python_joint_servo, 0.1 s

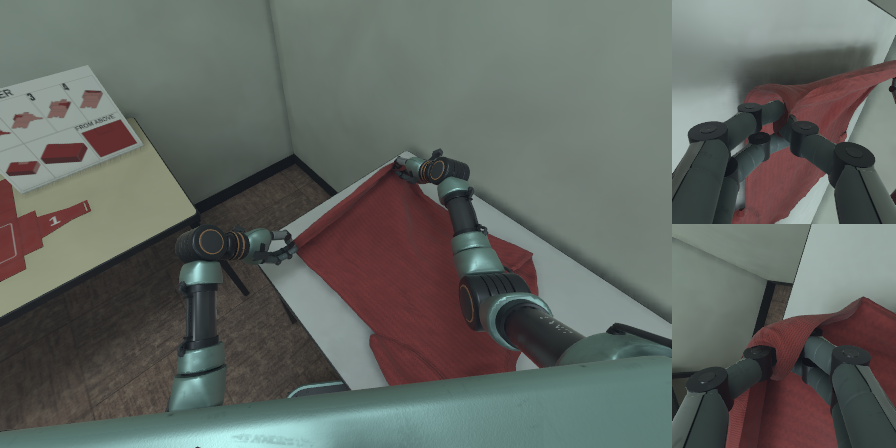R joints 30 11 65 31 -48 120, 750 -279 110, 76 21 -61, -36 -65 -67, 0, tips 0 -7 146, 12 2 147, -12 4 147. L joints 0 -4 111 34 -88 134, 488 75 111, 34 -62 -71, 49 -53 70, 0, tips 0 3 145, 12 -7 147, -12 0 144. Torso joints 718. Base. Head -6 54. Camera 126 -8 710, 58 -6 -81, -10 -100 0
right.servo_j([0.529, 0.191, 1.142, 0.540, -0.833, 2.098])
right.gripper.move(0.000)
right.move_thumb(0.000, -0.007, 0.146)
right.move_index(0.012, 0.002, 0.147)
right.move_middle(-0.012, 0.004, 0.147)
left.servo_j([0.007, -0.074, 1.945, 0.601, -1.534, 2.342])
left.gripper.move(0.000)
left.move_thumb(0.000, 0.003, 0.145)
left.move_index(0.012, -0.007, 0.147)
left.move_middle(-0.012, 0.000, 0.144)
torso.move(0.718)
base.move(0.000, 0.000, 0.000)
head.move(-0.099, 0.950)

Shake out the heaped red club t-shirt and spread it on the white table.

right.servo_j([0.580, 0.172, 1.028, 0.516, -0.798, 2.120])
right.move_thumb(0.000, 0.024, 0.125)
right.move_index(0.012, -0.023, 0.132)
right.move_middle(-0.012, -0.022, 0.132)
left.servo_j([0.020, -0.098, 1.889, 0.538, -1.510, 2.409])
left.move_thumb(0.000, -0.028, 0.124)
left.move_index(0.012, 0.019, 0.132)
left.move_middle(-0.012, 0.018, 0.134)
